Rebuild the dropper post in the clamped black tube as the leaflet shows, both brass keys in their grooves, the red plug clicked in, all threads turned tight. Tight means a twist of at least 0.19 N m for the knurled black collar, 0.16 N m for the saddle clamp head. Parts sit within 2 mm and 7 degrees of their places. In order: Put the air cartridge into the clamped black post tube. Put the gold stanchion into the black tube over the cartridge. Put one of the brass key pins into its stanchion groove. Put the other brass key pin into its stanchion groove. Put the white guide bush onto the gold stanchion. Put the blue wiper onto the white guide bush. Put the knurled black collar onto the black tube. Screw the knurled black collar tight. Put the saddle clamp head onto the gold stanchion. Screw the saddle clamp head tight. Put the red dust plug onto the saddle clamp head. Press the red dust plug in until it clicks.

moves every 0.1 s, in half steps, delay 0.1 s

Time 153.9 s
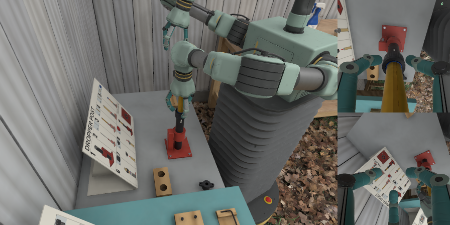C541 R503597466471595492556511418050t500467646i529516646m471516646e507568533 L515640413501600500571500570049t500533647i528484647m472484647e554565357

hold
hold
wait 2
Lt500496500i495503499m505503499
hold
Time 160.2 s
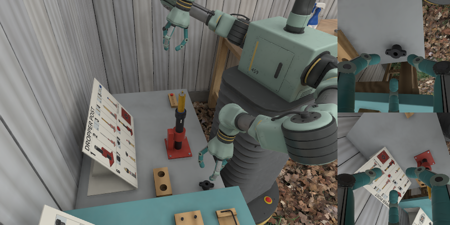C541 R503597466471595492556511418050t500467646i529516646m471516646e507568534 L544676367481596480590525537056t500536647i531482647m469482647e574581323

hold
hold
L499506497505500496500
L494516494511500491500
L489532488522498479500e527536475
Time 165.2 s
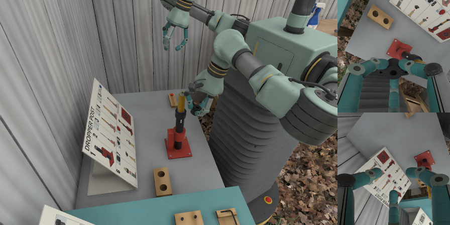C541 R503597466471595492556511418050t500467646i529516646m471516646e507568533 L526618393471596502407472523026t500519645i517490645m477488647e572570328

L461418575527382475500
L456438579520392463500
L457456577515404457500
L466476564509426462500
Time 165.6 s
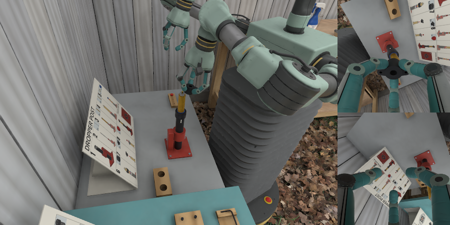C541 R503597466471595493556511418050t500467646i529516646m471516646e507568533 L519605405483599500410485460026t500519645i516490645m477488646e563563342

L477502545505450472500
L490514525501472484500t499495498i491499497m517509492
L498514511500486493500t499497499i493499498m515507493
Lt499497499e490516508
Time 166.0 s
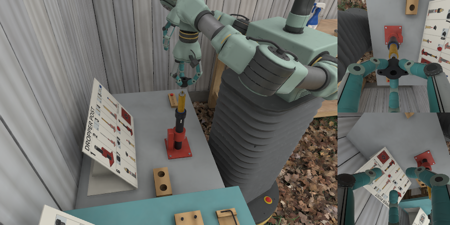C541 R503597467471595492556511418050t500467646i529516646m471516646e507568533 L516605412499600500424499435027t500519645i517490645m477488646e556561355

Lt499497499m516508492
L503498499t499497499m517509492
hold
hold
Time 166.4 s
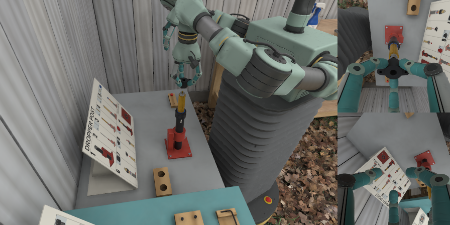C541 R503597466471595492556511418050t500467646i529516646m471516646e507568533 L516606412500600500425500434027t500520646i517490646m478488646e555562356

L503510499503502499500
L501522498
L501532498504502501500
L501534498504500501500
L503530499
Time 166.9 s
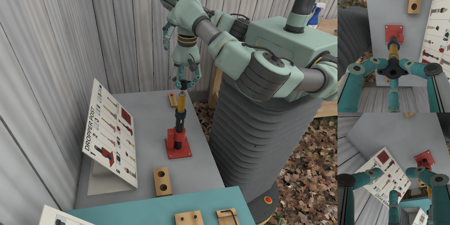C541 R503597466471595492556511418050t500467646i529516646m471516646e507568533 L515609412500600501424501435027t500520646i517490646m478488646e555565355

L504524501
L504520501
L503516499
L503510499
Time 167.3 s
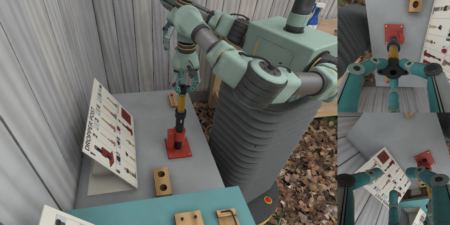C541 R503597466471595492556511418050t500467646i529516646m471516646e507568533 L515613412500600503424502435027t500520646i517490646m478488646e554569354

hold
hold
hold
L503498499500526500500
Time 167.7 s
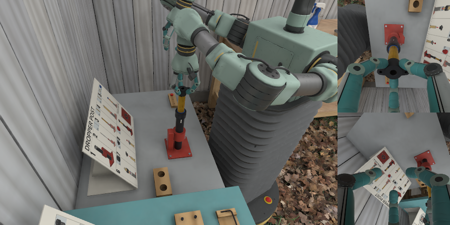C541 R503597466471595492556511418050t500467646i529516646m471516646e507568533 L515615412500600503424502435027t500520646i517490646m478488646e554570354

L500498500500556500500
L500498500500596500500
L499498502500626500500
L498498503500646500500
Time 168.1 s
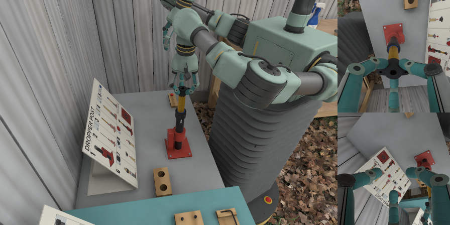C541 R503597466471595492556511418050t500467646i529516646m471516646e507568533 L515615412501600503411502454027t500520646i517490646m478488646e554568354

L498498503500654500500t499495498e502474516
L499498504502656501500t499494497i490500496m519510490
L501498506502656501500t499493497i488501496m520511490
L501498506502656501500t499492496i487501495m519510490
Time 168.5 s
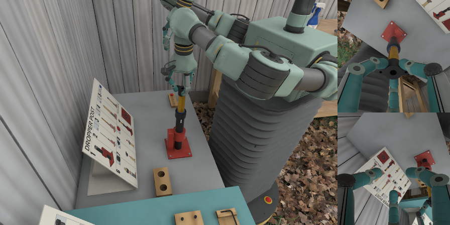C541 R503597466471595492556511418050t500467646i529516646m471516646e507568533 L514615413503600501405502532027t500519645i517490645m478488646e555564356

L504498505499654502500t499493497
L504496505499636502500t499493497
L505496503500610500500
L503496502500570500500
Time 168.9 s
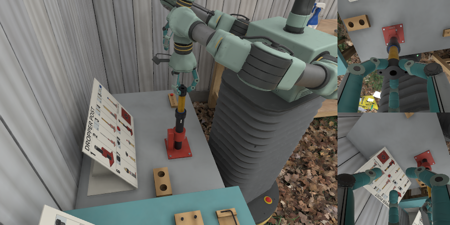C541 R503597466471595492556511418050t500467646i529516646m471516646e507568533 L514615414502600499460502592027t500519645i517490645m477488646e555559358

Lt499497499i493499498m515507494
L503498499502514501500t499497499
Lt499497499
Lt499497498m517508492
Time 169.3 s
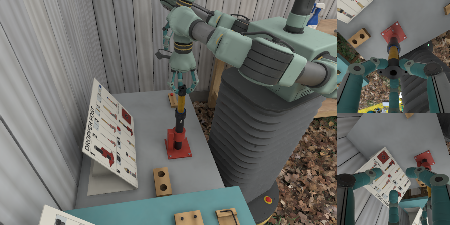C541 R503597466471595492556511418050t500467646i529516646m471516646e507568533 L514615414502600498489502599027t500519645i517490645m477488646e556557359

L504498501500500500500
hold
Lt499497499i494500498m513506495
Lt500499500i498500500m504502499
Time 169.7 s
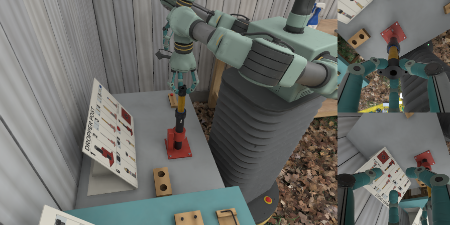C541 R503597466471595492556511418050t500467646i529516646m471516646e507568533 L514615414502600499490501600027t500520645i517490646m478488646e556558359

Lt500501500i501499500m499500500
L504498498t500502500i502498500m498499500
Lt500504500i503498500m498498500
Lt500504500i504497500m497498500
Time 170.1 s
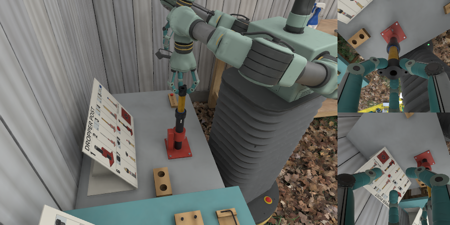C541 R503597466471595492556511418050t500467646i529516646m471516646e507568533 L514615414502600499490501599031t500521645i518489646m475487647e556557359

Lt500514501i512493501m490494500
Lt500521501i519490501m484490500
Lt500522501i520489501m483490500
Li514492500m490494500
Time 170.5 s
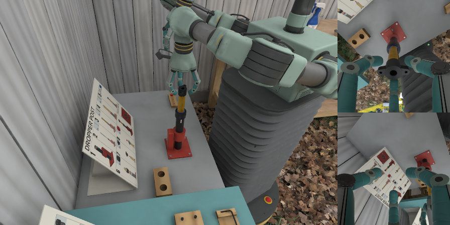C541 R503597466471595492556511418050t500467646i529516646m471516646e507568533 L514615414502600499490501600055t500535646i529483647m467481647e556557359

Lt500507500m496497500
hold
L504498501499500502500
L508500506494500508500
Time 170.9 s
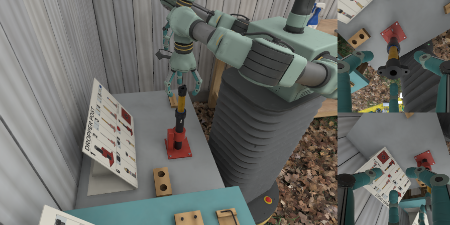C541 R503597466471595492556511418050t500467646i529516646m471516646e507568533 L514615414502600499490501600083t500549647i543475647m457475647e556558359

L514504512488500518500e498498506
L520510521480500533500
L524514526475502541500
L525514527475502544500
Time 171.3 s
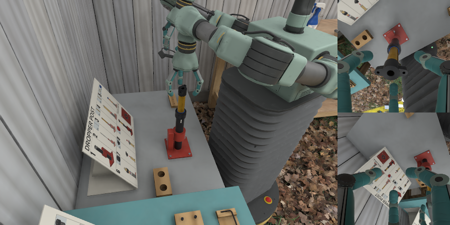C541 R503597466471595492556511418050t500467646i529516646m471516646e507568533 L515616415495600494490506599083t500550647i543475647m457475647e556557359

L521512522478502536500
L516506516486500524500
hold
hold
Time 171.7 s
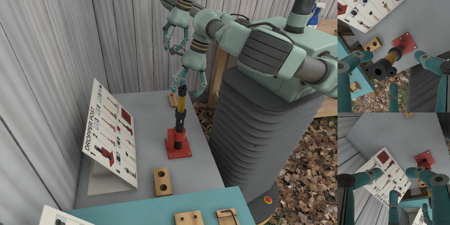C541 R504597467471595492556511418050t500467646i529516646m471516646e507568533 L518619419474595482489516598083t500550647i543475647m457475647e556553364

hold
hold
hold
L503498507
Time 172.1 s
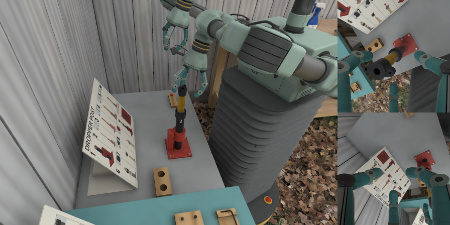C541 R503597466471595492556511418050t500467646i529516646m471516646e507568533 L518619419472594480488517598083t500550647i543475647m457475647e556553365

L504498515
L509498526
L515498534
L532498538
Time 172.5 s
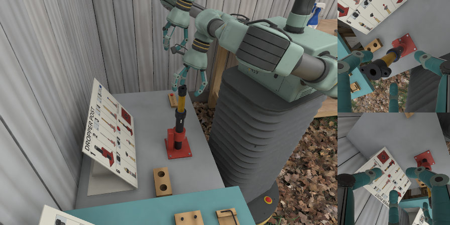C541 R503597466471595492556511418050t500467646i529516646m471516646e507568533 L518619422472594480488517598083t500550647i543475647m457475647e555553366

L547498537
L561498520
L567498497
L561498471
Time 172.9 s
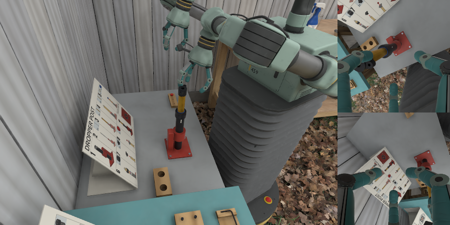C541 R503597467471595492556511418050t500467646i529516646m471516646e507568533 L525619427472594480488517598083t500550647i544475647m457475647e554552371

L548498450e514504447
L521498437
L497498433i498497500
L468498444
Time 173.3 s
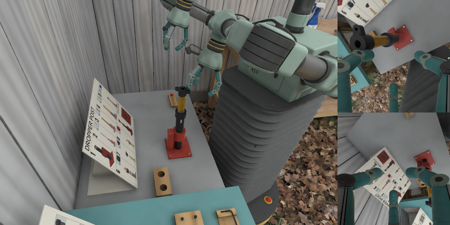C541 R504597466471595492556511418050t500467646i529516646m471516646e507568533 L531619420472594481488517598082t500550647i543478646m457475647e556552364

L449498461i500496500
L437498489i502497500
L438498516i504498500
L454498544
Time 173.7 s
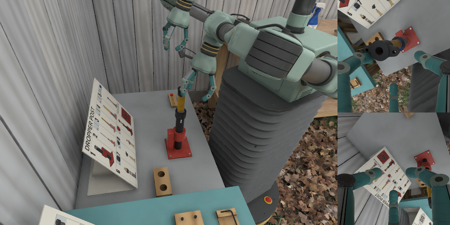C541 R503597466471595492556511418050t500467646i529516646m471516646e507568533 L524619414473594480488517598082t500550647i540474646m457475647e558552359

L474498560i505500500
L502498564i504502500
L527498560
L551498542i500504500
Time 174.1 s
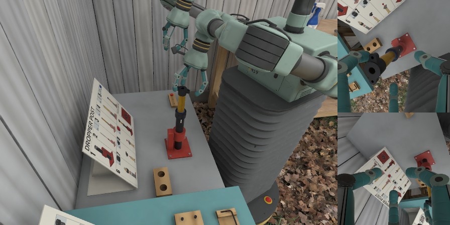C541 R503597467471595492556511418050t500467646i529516646m471516646e507568533 L519619423473594480488517598086t500550647i546471646m457475647e555553367

L566498520i498504500e496502509
L569496491i497504500
L561498467i495503500
L541498446i494501500
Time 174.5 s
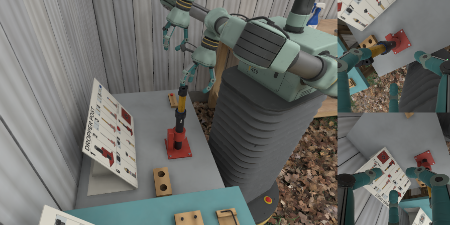C541 R503597467471595492556511418050t500467646i529516646m471516646e507568533 L527619427472594480488517598086t500550647i548476646m457475647e554552370

L518498435
L488498436
L462498445i498496501
L444500469i500495501
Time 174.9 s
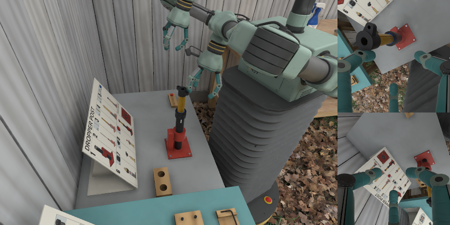C541 R504597466471595492556511418050t500467646i529516646m471516646e507568533 L530619417472594481488517598080t500550647i541479646m457475647e557552361

L436500495
L443498524i504497500
L457498546i505499500
L483498561i506500500
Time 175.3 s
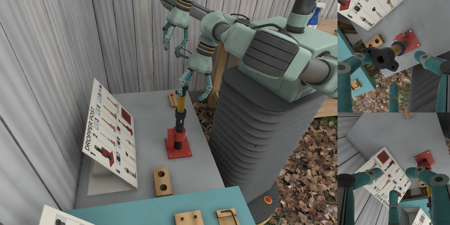C541 R503597466471595492556511418050t500467646i529516646m471516646e507568533 L521619416473594480488517598082t500550647i540473647m457475647e557553360

L507496565
L534496557i503503500
L555496540i501504500e492502526
L567498512i498504500
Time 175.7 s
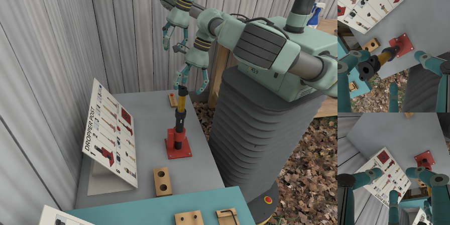C541 R503597467471595492556511418050t500467646i529516646m471516646e507568533 L521619426472594480488517598086t500550647i547472647m457475647e554553369

L569498487i496504500
L556498460i495503499
L538498441i494501499
L509498433
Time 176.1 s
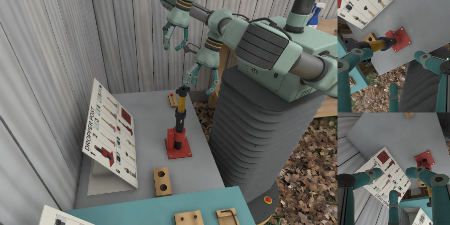C541 R503597467471595492556511418050t500467646i529516646m471516646e507568533 L530619425472594481488517598084t500550647i547478647m457475647e555552368

L483500436
L458500452i499496501
L440500474i500495501
L437498503i503495501
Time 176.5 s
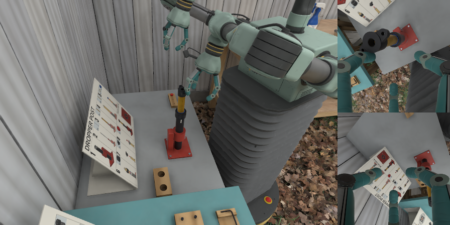C541 R504597466471595492556511418050t500467646i529516646m471516646e507568533 L529619415472594481488517598080t500550647i540478646m457475647e558552359

L442498528
L462498552i505499500
L486496563i505500500
L517496564i504502500
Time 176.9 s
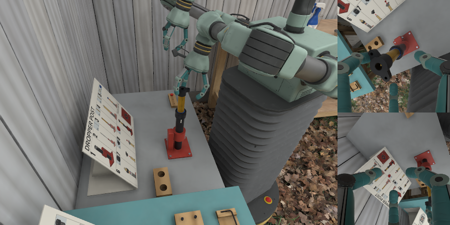C541 R503597466471595492556511418050t500467646i529516646m471516646e507568533 L519620419473594480488517598084t500550647i542471647m457475647e556553363

L541496554i502503500e486504542
L560498533i500505500
L568498507
L565498479i496504500
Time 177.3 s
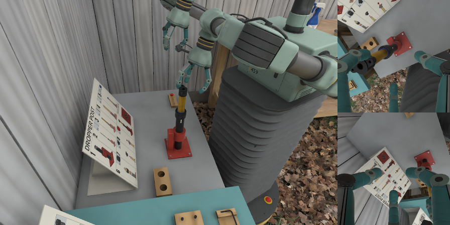C541 R503597467471595492556511418050t500467646i529516646m471516646e507568533 L524619427472594480488517598086t500550647i548474647m457475647e554553370

L553498454i495502500
L530498438i494501500
L505498431
L484500441i497497500
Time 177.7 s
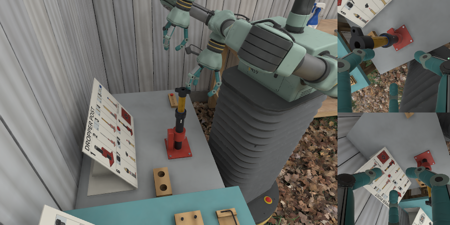C541 R504597467471595492556511418050t500467646i529516646m471516646e507568533 L531619421472594481488517598082t500550647i543480646m457475647e556552365

L470498455i499495500
L469498474i501495500
L473498486i503496500
L485498494i504497500
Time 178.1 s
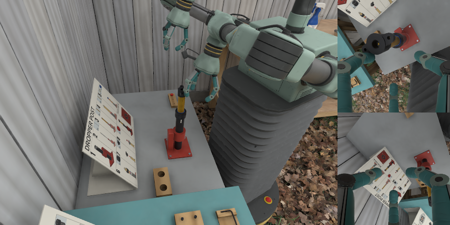C541 R503597466471595492556511418050t500467646i529516646m471516646e507568533 L527620414472594480488517598081t500550647i539476646m457475647e558553358

Li505498500
Li505499501
Li505499501
hold
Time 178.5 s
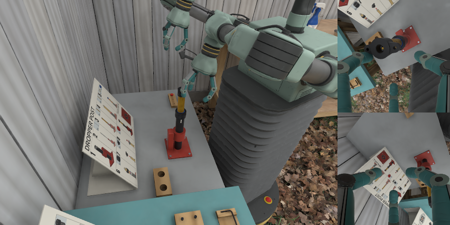C541 R504597466471595492556511418050t500467646i529516646m471516646e507568533 L526620413472594480488517598083t500550647i542473647m457475647e558553358

Li504501500
Lt500499500m501500500
L503490499503500495500t500491500i494506500m508505500
L501480498509500487500t500488500i491507500m510506500
